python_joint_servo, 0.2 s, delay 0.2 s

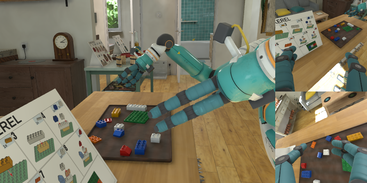R joints 6 61 51 124 -112 79 -45, 457 -508 190, 76 -1 -65, -37 -83 -42, 64, tips 0 -48 145, 12 34 135, -12 34 135. L joints 68 58 -2 139 -95 83 -70, 426 86 281, 42 -70 -58, -86 -51 -2, 126, tips 0 75 145, 12 -74 147, -12 -74 147. Torso joints 395. Base. Camera 590 458 423, -19 -94 -27, -98 20 -3
right.servo_j([0.113, 1.069, 0.882, 2.156, -1.962, 1.386, -0.782])
right.gripper.move(0.064)
right.move_thumb(0.000, -0.048, 0.145)
right.move_index(0.012, 0.034, 0.135)
right.move_middle(-0.012, 0.034, 0.135)
left.servo_j([1.189, 1.018, -0.031, 2.424, -1.663, 1.446, -1.225])
left.gripper.move(0.126)
left.move_thumb(0.000, 0.075, 0.145)
left.move_index(0.012, -0.074, 0.147)
left.move_middle(-0.012, -0.074, 0.147)
torso.move(0.395)
base.move(0.000, 0.000, 0.000)

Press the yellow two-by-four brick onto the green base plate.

right.servo_j([0.272, 1.163, 0.685, 1.953, -1.977, 1.405, -0.533])
right.gripper.move(0.042)
right.move_thumb(0.000, -0.030, 0.132)
right.move_index(0.012, 0.028, 0.130)
right.move_middle(-0.012, 0.028, 0.130)
